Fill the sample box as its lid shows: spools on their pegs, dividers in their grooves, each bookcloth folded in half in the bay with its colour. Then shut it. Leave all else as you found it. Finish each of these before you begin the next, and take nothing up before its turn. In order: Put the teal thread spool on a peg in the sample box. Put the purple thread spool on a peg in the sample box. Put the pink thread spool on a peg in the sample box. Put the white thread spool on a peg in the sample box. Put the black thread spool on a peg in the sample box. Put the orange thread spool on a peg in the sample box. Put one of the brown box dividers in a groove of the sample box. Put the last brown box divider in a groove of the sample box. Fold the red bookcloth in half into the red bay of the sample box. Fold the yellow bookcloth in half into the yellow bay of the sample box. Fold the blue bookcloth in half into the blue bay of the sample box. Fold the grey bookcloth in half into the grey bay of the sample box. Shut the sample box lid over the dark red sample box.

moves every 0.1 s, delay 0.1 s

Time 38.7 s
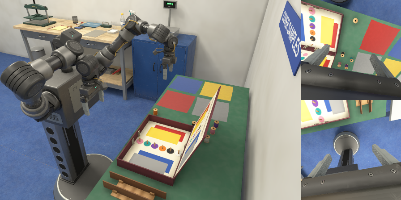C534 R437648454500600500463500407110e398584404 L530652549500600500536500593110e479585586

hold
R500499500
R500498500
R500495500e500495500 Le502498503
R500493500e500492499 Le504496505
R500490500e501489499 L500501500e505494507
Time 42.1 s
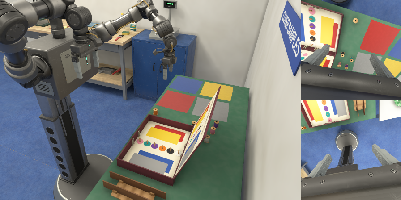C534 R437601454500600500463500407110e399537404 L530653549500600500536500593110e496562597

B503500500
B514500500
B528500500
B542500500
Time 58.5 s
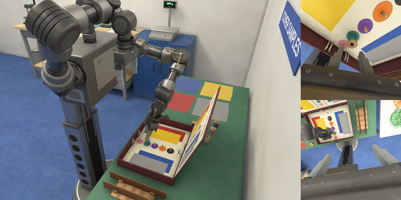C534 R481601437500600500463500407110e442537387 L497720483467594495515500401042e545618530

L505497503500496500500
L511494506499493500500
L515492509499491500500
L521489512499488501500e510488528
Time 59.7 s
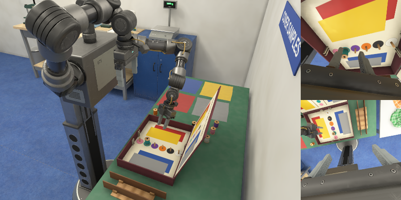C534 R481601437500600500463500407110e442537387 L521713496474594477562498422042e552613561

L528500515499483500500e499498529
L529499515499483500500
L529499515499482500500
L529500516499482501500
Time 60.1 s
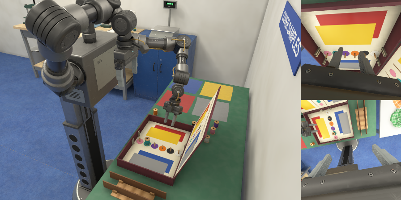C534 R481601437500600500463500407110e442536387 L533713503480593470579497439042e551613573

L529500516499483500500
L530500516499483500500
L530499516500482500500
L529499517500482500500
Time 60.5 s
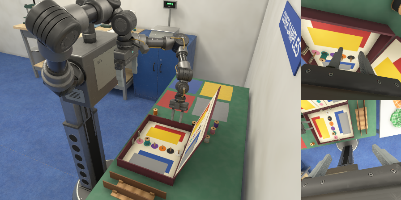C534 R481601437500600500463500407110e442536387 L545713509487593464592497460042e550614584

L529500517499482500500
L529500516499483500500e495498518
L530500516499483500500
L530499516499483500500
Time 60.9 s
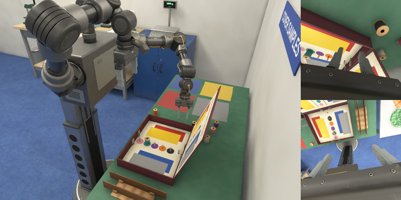C534 R481601437500600500463500407110e442537387 L556713516496592461599497484042e547614592

L529499516499482500500
L530500515499482500500
L531501514499482500503
L532503511499483500500
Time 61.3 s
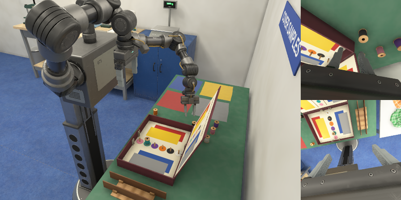C534 R481601437500600500463500407110e442537387 L569713522506592460600498509042e546614598

L534504506499483500504
L536506502500482500500e504505488
L537507500500482500500e505505484
L538507499499482500500
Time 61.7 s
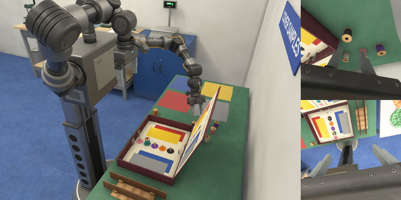C534 R481600437500600500463500407110e442537387 L582715525515591462595498533046e546617597

L537508499499483500504
L538508499499482500500
L537508500499482500500
L536507499499483500500
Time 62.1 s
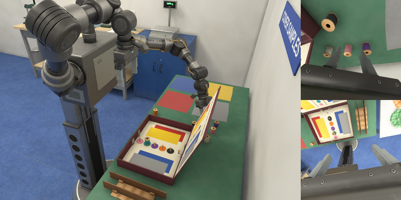C534 R481601437500600500463500407110e442536387 L598718524523591465584500555050e547620589

L534507499500484500504
L530505499500486500500
L524505500500488499500
L518503500500492499500
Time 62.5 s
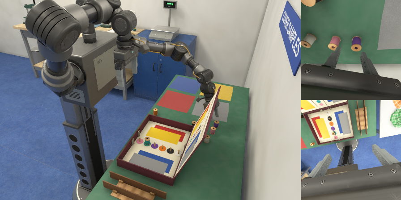C534 R481601437500600500463500407110e442536387 L611721524529591470571500571054e549625580

L511502500500495500500
L505501500
hold
hold
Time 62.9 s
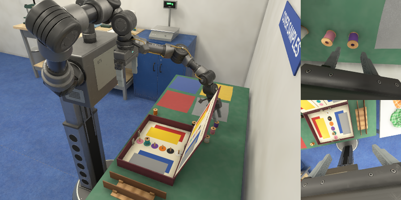C534 R481601437500600500463500407110e442536387 L615722524531591472566501575054e549627575

hold
L501502500
L502506500500500499500
L502511500
L502515500500500499496
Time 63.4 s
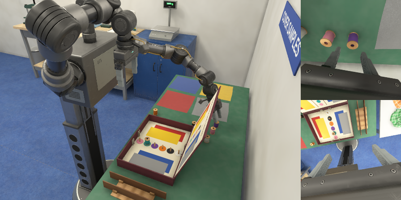C534 R481601437500600500463500407110e442536387 L615723524532591472566500575054e549628574

L501518500
L501518499500500500494
L500517500e498510489
L500515499500500500493
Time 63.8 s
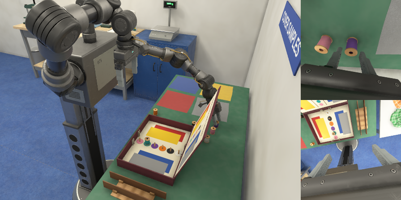C534 R481601437500600500463500407110e442536387 L616730524532591472566500575047e548633571

L500512500
L500509500
hold
L500501500
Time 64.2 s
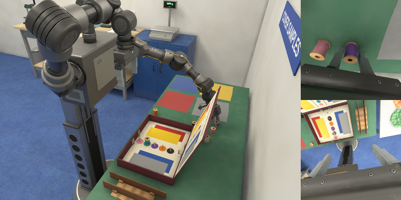C534 R481601437500600500463500407110e442537387 L616735524532591472566500575040e547637567

hold
L500500500500500500492
hold
L500500500500500500495
hold
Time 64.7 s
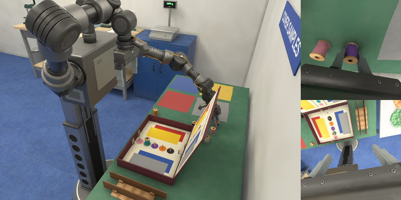C534 R481601437500600500463500407110e442537387 L616735524532591472566500575032e547637567

L500500500500500500492
hold
hold
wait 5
L500497500
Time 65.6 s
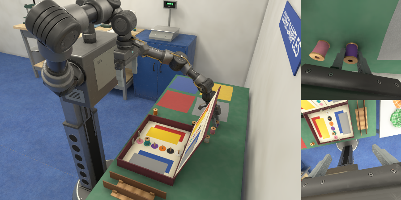C534 R481601437500600500463500407110e442537387 L616735524532591472566500575031e547637567

L500493500
L500486500
L499480500
L499473500
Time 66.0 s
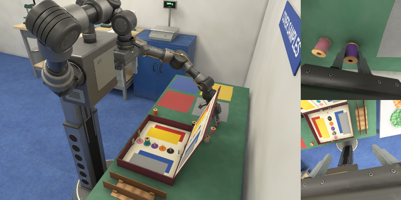C534 R481601437500600500463500407110e442537387 L616731524532591472566500575031e547635569

L499469501
L495469500500501500500
L489471500500503500500e503476520
L481477501500507500500e501477523
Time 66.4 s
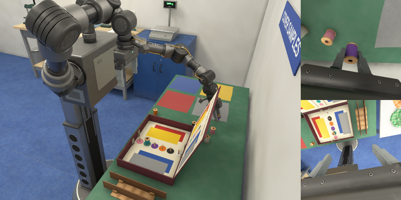C534 R481601437500600500463500407110e442537387 L615719524532590472566500575031e549627575

L473483502500510500500
L463490502499513500500
L456495502499515501500
L453497502500517501500
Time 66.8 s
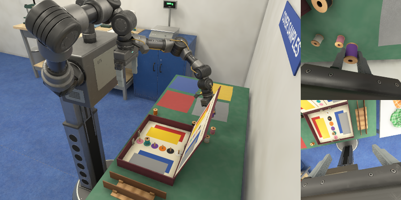C534 R481601437500600500463500407110e442536387 L603713524528590467577499564031e548619586

L452498501500518500500
L454499499500518500500e494493520
L457499498500518500500
L461499495500518501500
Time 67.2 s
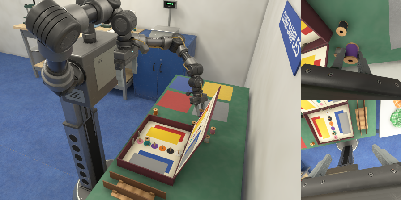C534 R481601437500600500463500407110e442536387 L584713524520590462590499544031e545617597

L466500493500517501500
L470500490500517501500
L474500489500518500500
L475500488500518500500
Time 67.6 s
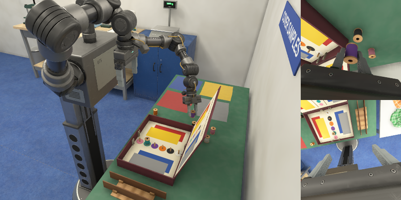C534 R481601437500600500463500407110e442536387 L571712521509590458598500521031e545616600

L475500488500517500500
L475500488500517500500
L475500488500518500500e505495488
L475500489500518500500
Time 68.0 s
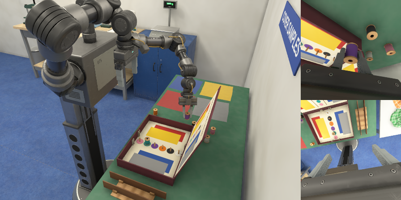C534 R481601437500600500463500407110e442536387 L561713517499590457600499497031e546616597

L475500489500517500500
L475500488500517500500
L475500487500517500500
L475500486500518500500
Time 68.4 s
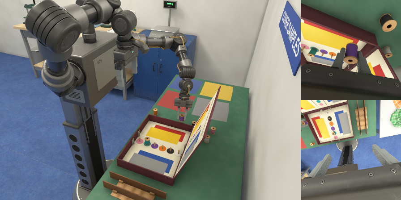C534 R481601437500600500463500407110e442537387 L551713512489590459596499473031e547615592

L476500485501518500500
L476501483501517500500
L476501482500517500500
L476501481500517500500
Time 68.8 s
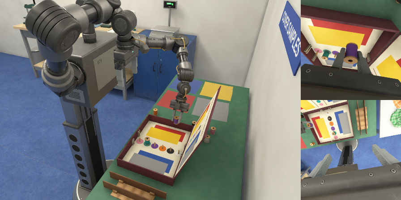C534 R481601437500600500463500407110e442537387 L541713506480591463587499451031e550615584

L477501481500518500500e505498468
L477501481500518500500e504497467
L477501481500517500500
L477501480500517500500
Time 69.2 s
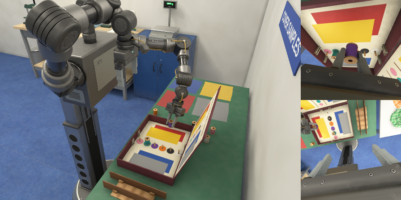C534 R481601437500600500463500407110e442537387 L532713498471591469572499431031e551614572

L477501480500517500500
L477501481500517500500
L477501481500517500500
L477501481500518500500
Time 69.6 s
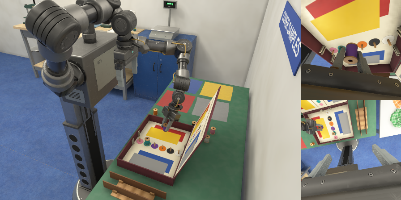C534 R481601437500600500463500407110e442537387 L523714490465591477554499416031e552614559

L477501481500517500500
L478501482500517500500e493496463
L478502482500516500500
L482504484500514500500
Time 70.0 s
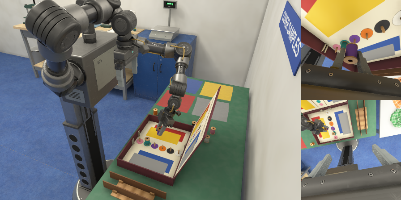C534 R481601437500600500463500407110e442537387 L514714482460591486532499405031e550614544

L485508488500512500500
L489510491500509500500
L493512495500505500500
L497513498500502500500
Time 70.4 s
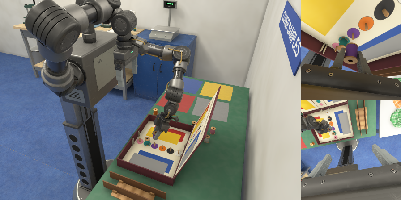C534 R481601437500600500463500407110e442536387 L508718478459591492517500401031e546615533

L499512499
L500508500
L500505500
hold
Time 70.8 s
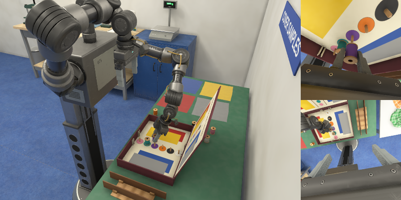C534 R481601437500600500463500407110e442536387 L508722477458591493516500401031e545619531

L500501500
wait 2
L500501500
L500502501500501500500
L500504501
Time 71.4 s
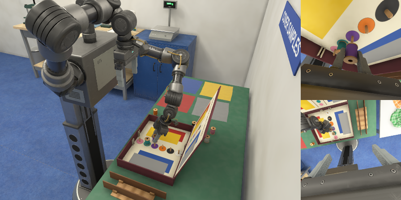C534 R481601437500600500463500407110e442536387 L508723477458591493516500401031e545620531

L500505501
L499506501
L499506501
L499506501
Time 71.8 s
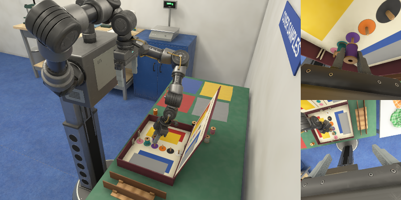C534 R481601437500600500463500407110e442536387 L508725478458591493515500401031e545621530

L500506500
L500506500
L500506500
L500506500
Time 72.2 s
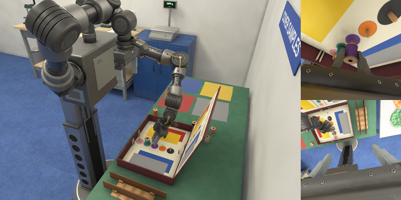C534 R481601437500600500463500407110e442536387 L508727478458591493515500401031e544623530

L500506500
L500506500
L500506501
L500506501
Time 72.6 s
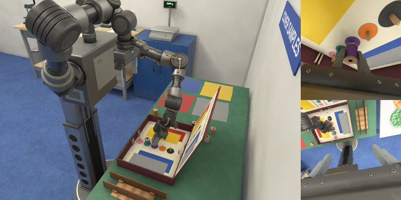C534 R481601437500600500463500407110e442536387 L508729478458591493515500401031e544625529

L500506500
L500506499
L500506500
L500506500e499508501
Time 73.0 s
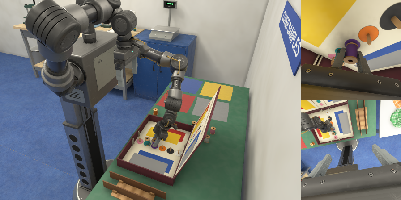C534 R481601437500600500463500407110e442536387 L508732478458591493515500401031e543627529

L500505500e499509502
L500503500e499507501
L500500500e500498499
hold
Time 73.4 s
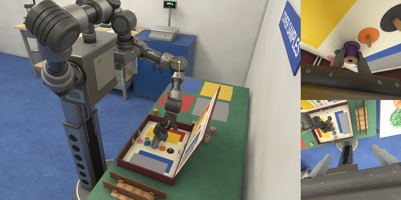C534 R481600437500600500463500407110e442536387 L508733478458591494515500401031e543629530

hold
hold
hold
hold
hold
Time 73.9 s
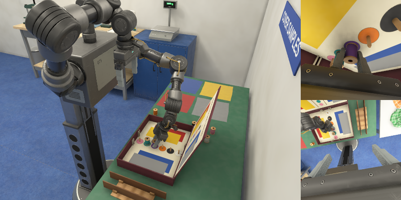C534 R481601437500600500463500407110e442537387 L508733478458591493515500401031e543628529

hold
L500500501500500500508
hold
L500500500501500500510
L500500500501500500506
L500498500
L500494500
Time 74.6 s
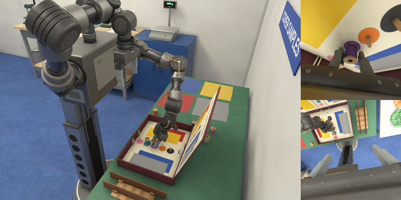C534 R481601437500600500463500407110e442537387 L508733478458591494515500401041e542628529

L500488500
L500482500500500500504
L500478500
L499476500
